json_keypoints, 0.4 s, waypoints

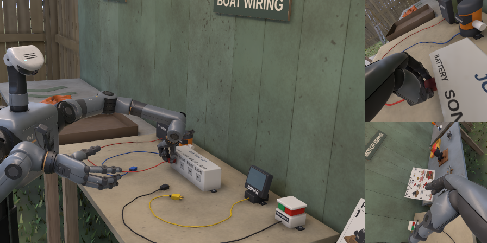R 493 -255 383, 60 80 -1, 75 -57 -33, 96, tips 17 -13 122, 29 106 123, 6 107 125, -18 107 121. L 429 633 60, 8 17 -98, 80 -60 -4, 16, tips 16 -33 123, 25 -68 126, 6 -62 126, -14 -43 56. Base. Camera 993 -1382 858, -23 93 -28, 97 25 3
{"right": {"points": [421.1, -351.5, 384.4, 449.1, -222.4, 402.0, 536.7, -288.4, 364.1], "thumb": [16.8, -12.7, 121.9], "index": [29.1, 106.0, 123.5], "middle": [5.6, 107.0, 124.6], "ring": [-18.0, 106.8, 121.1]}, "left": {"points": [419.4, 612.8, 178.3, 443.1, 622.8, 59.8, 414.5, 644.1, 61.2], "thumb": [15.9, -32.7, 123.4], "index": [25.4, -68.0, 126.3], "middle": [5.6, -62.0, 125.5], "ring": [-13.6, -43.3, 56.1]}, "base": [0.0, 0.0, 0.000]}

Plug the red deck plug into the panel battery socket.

{"right": {"points": [421.0, -351.4, 384.3, 449.1, -222.3, 402.0, 536.7, -288.3, 364.1]}, "left": {"points": [415.8, 613.6, 179.3, 435.5, 626.3, 61.1, 418.0, 639.6, 61.7], "thumb": [22.2, -70.2, 104.6], "index": [23.2, -41.0, 116.5], "middle": [5.6, -40.2, 114.6], "ring": [-13.4, -42.7, 56.4]}}
